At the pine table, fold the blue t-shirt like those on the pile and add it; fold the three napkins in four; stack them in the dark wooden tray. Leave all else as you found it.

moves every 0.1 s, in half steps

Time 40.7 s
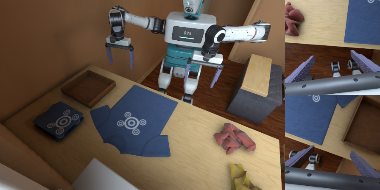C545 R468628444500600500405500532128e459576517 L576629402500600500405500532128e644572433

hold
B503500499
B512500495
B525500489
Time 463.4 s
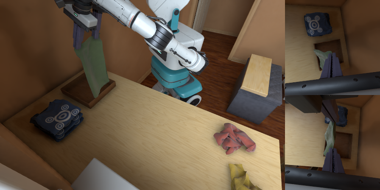C545 R440579434474594476416490553003e463550517 L425579409458590510424460551003e515555383

hold
hold
hold
hold
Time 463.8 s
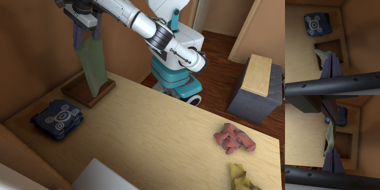C545 R440579434474594476416490553003e463550517 L425579409458590510424460551003e515555383

hold
hold
hold
hold
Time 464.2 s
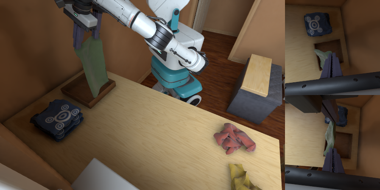C545 R440579434474594476416490553003e463550517 L425579409458590510424460551003e515555383

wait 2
R494500506 L494502503
R488504510 L486504509
R478512516501502503500 L477512513501500503500
R473518517 L472520514502500505500
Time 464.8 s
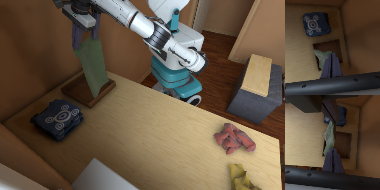C545 R437581436473593476416489554003e462551519 L422580411458590510425459551003e513556385

R477528513501502503500 L477528513
R485536510501500503500 L484536509500500504500
R489538508 L488538505500500504500
R490538506501500503500 L491538504500500504500
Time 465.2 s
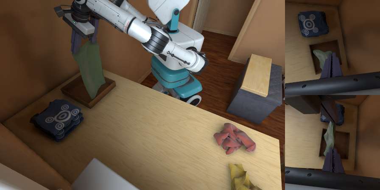C545 R433588438471593477417488554003e459555523 L418588413455589511426456551003e512559382

R486536509501502503500 L486536506502500505500
R482532513500502504500 L481534510503502506500
R478530516e495510522 L477532513502502508500
R475528516501502503500 L474528515501500507500
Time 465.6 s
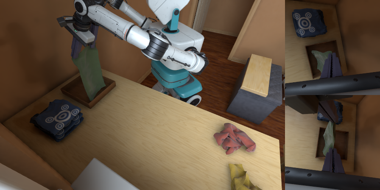C545 R429596441468592477418485555003e457558527 L414595415451586513429452551003e512563378

R473526517501502503500 L471526516502500505500
R472526519501500503500 L471526516503502506500
R472524519501500503500 L471526516502502508500
R473524517501502503500 L472524514502500508500
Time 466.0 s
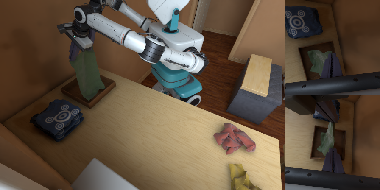C545 R423601444466591477418484555003e455562531 L408601419447583515432448551003e509567379

R473526517500502504500 L472526514502500508500
R474528518500502504500 L472528514501502507500
R474528518 L474528515501502507500
R474526518501500503500 L474528515500500509500
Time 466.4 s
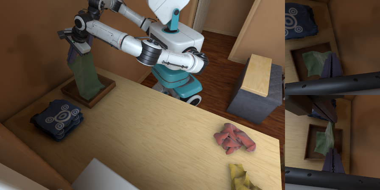C545 R417608448464590478420482556003e454565535 L402607423443580517435443551003e506571380

R473526517501502503500 L472528514500500509500
R474528518501502503500 L472528514501502507500
R473528517500500504500 L473528513501502507500
R475526516500500504500 L475528514502500510500
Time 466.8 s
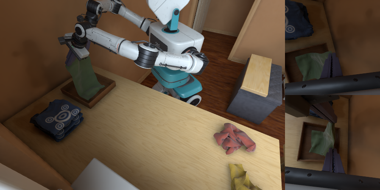C545 R410614451461589478420479557003e452569538 L396614426439577518439439551003e504575382

R475526516501502503500 L473528513502500510500
R475528516501502503500 L473528513501500507500
R474528518 L473528513501500507500
R474528518499502502500 L473528513501500507500
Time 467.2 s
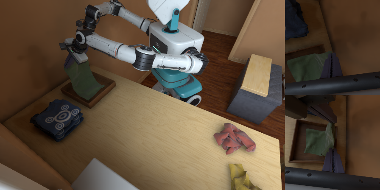C545 R405620455459589478421478557003e451573541 L390620430434573519443435551003e501579384

R475528516e501508514 L473530513502502505500
R475528516501500503500e501508512 L476530512502502505500
R478522516 L479524509501500507500
R484520512499502502500 L482520508
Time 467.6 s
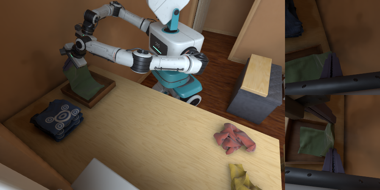C545 R399626458458588478422477558003e451576544 L385626433431569521447432551003e499584386

R488514510499502502500 L486514504
R492510507 L490508502499500502500
R496504503 L494504499
hold
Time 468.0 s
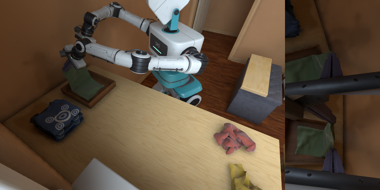C545 R397629459457588478422477558003e451577545 L382628434431569521448431551003e498586388

hold
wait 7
R504502497 L504504493
R508508493 L507510488498498499500
R516514488 L511516483497498496500
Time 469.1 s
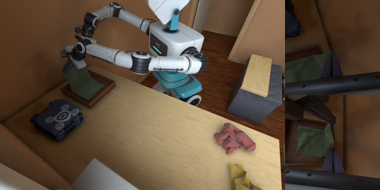C545 R398630458457588478422477558003e451577544 L383630433431569521448432551003e498586387

R519520485 L518520480497498494500
R520522484 L521522477495496493500
R522524484 L522524480495496493500
R524524485 L522524480497498494500
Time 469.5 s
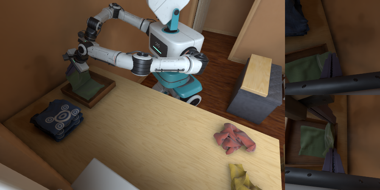C545 R402634455457588478422477558003e450578543 L387634430433572518444435552003e500586384

R522524484 L522526480497498494500e507494483
R523524483503500499500 L520526479497498494500e508494484
R524524485 L519524481497498494500
R523526487 L521526482497498494500
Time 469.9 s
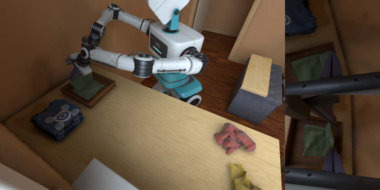C545 R407640452457588479422476558003e449579540 L392640426437576516440439552003e501585380

R523526487501500498500 L521526482497498494500
R524526485 L521526482497498494500
R524526485 L521526482497498494500
R523526487 L523526483497498494500
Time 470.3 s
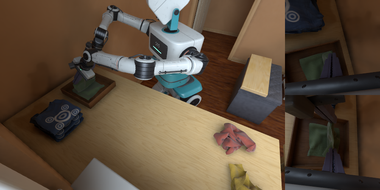C545 R412646449457588479422476558003e448580537 L397646423440579514437443553003e503586377

R523526487503500499500 L522528484497498494500
R523526487 L520528484497498494500
R522526489503500499500 L521528482497498494500
R522528489502500496500 L522528484497498494500
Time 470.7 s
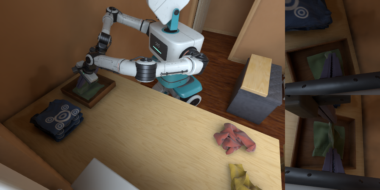C545 R417652446458588480422476557003e446582534 L402652420444582512434446553003e504587374

R523528487 L522528484498498495500
R522528489503500499500e496500478 L520528484498498495500
R522526489503500499500 L520528484497498494500
R522526489 L522528484496498495500
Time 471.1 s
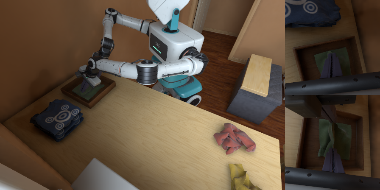C545 R421658443459589481422476557003e445583529 L406658418447584511432450553003e505588371

R522528489 L519526485496498495500
R519524490 L516522486497498496500
R514520491 L513520489497498496500
R510514494 L509514491
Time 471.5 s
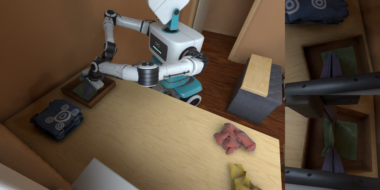C545 R425663441459589481422476557003e445585526 L410663415449586509430453553003e506589369

R509510496 L506510492
L503506495498498499500
L502502496
hold
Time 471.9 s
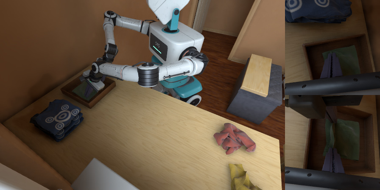C545 R426665440459589481421476557003e444585525 L411665415450586508429454553003e506589369

hold
R503502499503500499511 L500500496500500500511
R505504498501500498523 L503500495501500498523
R509502496500502500500 L508498493
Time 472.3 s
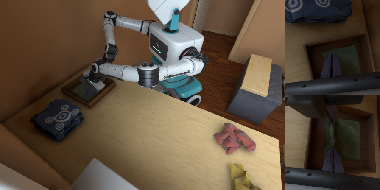C545 R427665440459590482421476557003e444586524 L412665415450586508429454553003e507589369

R510500494500502500525 L511498492498500499526
R512496490 L513498493
R514496491 L513496493
R514496491 L514494491
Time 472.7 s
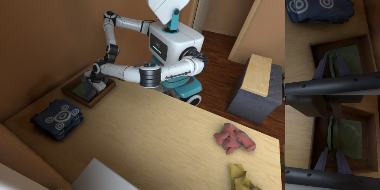C545 R429665439460590482422476558028e444585522 L414664413450587508429454553029e508588366

R514494491 L514494491
R513486493 L512488495
R511478497 L512480495
R510464498 L514466496
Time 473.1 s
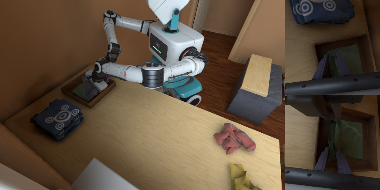C545 R432662437459590482422476558028e445583521 L417661411450586508429454553029e511586364

R512452499 L515454497e515470492
R516442500 L518444496e521464491
R519438499 L523440494500500500500
R522436498 L526436494
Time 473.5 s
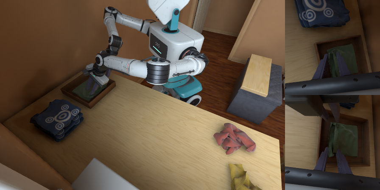C545 R436649437459590482422476558028e447577522 L421650410450586508429454553029e515579361

R524436497 L526436494
R523444499e513468498 L526444494
R519456499e513470498 L523456494
R513472498 L516472495
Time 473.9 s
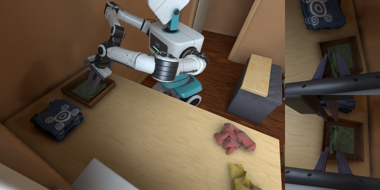C545 R441637437459590482422476558028e449571522 L427637409450586508429454553029e521573359

R507486499 L507484499
R503494499 L503494499
R500498500
hold
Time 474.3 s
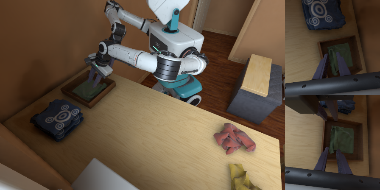C545 R442635437460590482422476558028e450569521 L428635409450586508429454553029e522572358

hold
R493506501 L494506503
R485512503 L485512508
R474520506 L475520514
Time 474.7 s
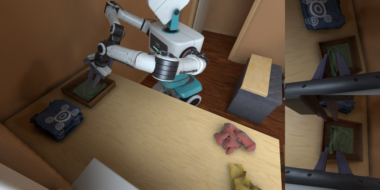C545 R439637437460590482422476557028e449570522 L426637410450586508429454553029e520573359

R467526507 L467526519
R464530508 L465532520
R464532508 L466534518
R465534506 L466534516
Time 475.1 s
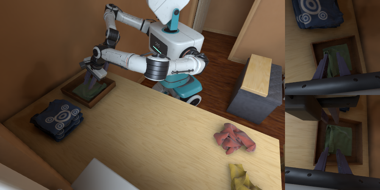C545 R431644439460590482422476557028e448575524 L418644414451587508429454553029e513577364

R465534506 L466534516
R467536507 L468536517
R468538505 L471536516
R466538504 L472536514
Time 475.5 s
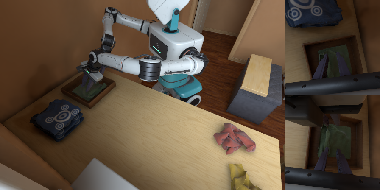C545 R424652440460590482422476558028e446580526 L411652417451587508429454553029e507582370

R466538504 L472534514
R470538502 L475536514
R476540503 L479538509
R486538501 L486536504
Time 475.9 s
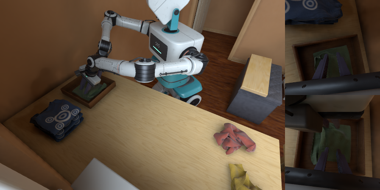C545 R417661441460590482422476558028e445585526 L406660420451587508429454553029e503588375

R497534501 L495532502
R501524498 L500524500e498502504
R500518500 L502516501e499500502
hold
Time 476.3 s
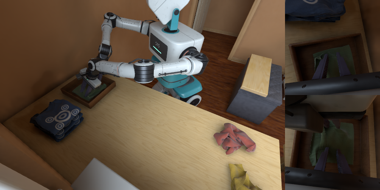C545 R417666440459590482422476558028e444588526 L406665420450586508429454553029e502590376

L500504500
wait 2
R500502500
hold
R503502499 L501500498
R504502497 L504500497
R507502495 L507500495
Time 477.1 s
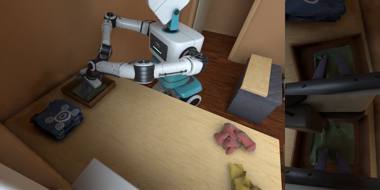C545 R418666440459590482422476558027e444588526 L406665420450586508429454553029e502590376

R513502493 L511500492
R513502493 L511500492
R513502493 L510500494
R513502493 L510500494
